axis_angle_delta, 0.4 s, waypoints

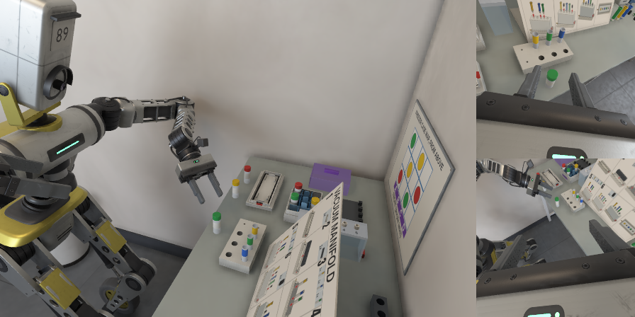R 334 -234 366, 35 72 -60, 92 -38 7, 110. L 470 117 115, 69 -49 -53, -58 -81 0, 49. Base. Camera 760 -525 658, -27 82 -51, 94 33 3

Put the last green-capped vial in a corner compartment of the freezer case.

left position: 2.7 -1.8 -5.0; rotation: 0.13 -0.74 0.66 0.1
base: 0.0 0.0 0.0
